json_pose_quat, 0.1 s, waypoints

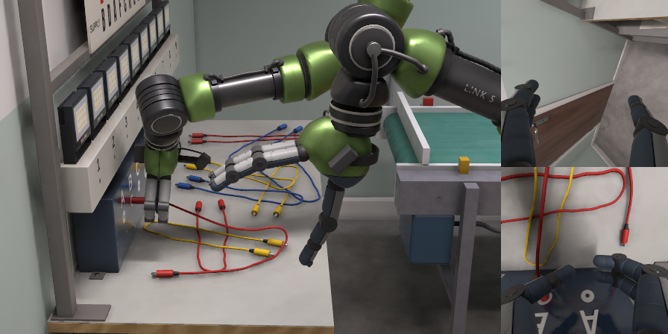R 592 -142 72, 10 5 -99, -8 100 4, 24, tips 0 -21 130, 12 20 131, -12 19 130. L 389 252 260, 71 7 -70, -70 -7 -71, 126, tips 0 75 145, 12 -74 147, -12 -74 147. Base. Camera 367 1064 645, 5 -93 -37, -100 -4 -2
{"right": {"position": [0.592, -0.142, 0.072], "rotation": [0.053, -0.039, 0.998, 0.023], "gripper": 0.024, "thumb": [0.000, -0.021, 0.130], "index": [0.012, 0.020, 0.131], "middle": [-0.012, 0.019, 0.130]}, "left": {"position": [0.389, 0.252, 0.260], "rotation": [0.287, -0.684, 0.619, -0.259], "gripper": 0.126, "thumb": [0.000, 0.075, 0.145], "index": [0.012, -0.074, 0.147], "middle": [-0.012, -0.074, 0.147]}, "base": [0.000, 0.000, 0.000]}

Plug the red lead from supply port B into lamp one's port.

{"right": {"position": [0.566, -0.064, 0.046], "rotation": [0.042, -0.032, 0.998, 0.020], "thumb": [0.000, -0.022, 0.130], "middle": [-0.012, 0.020, 0.131]}}
